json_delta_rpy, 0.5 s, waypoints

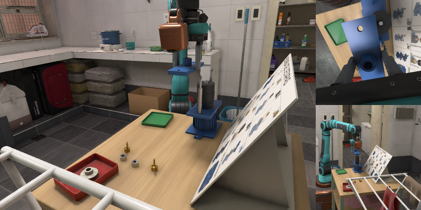R 667 73 1040, 0 0 -100, 32 95 0, 58. Camera 1333 107 1170, -91 -18 -36, -18 98 -5

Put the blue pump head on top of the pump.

{"arm": {"position": {"x": -41.1, "y": 61.8, "z": -3.4}, "rotation": {"roll": 0.2, "pitch": 0.2, "yaw": 0.0}, "grip": 0.43}}
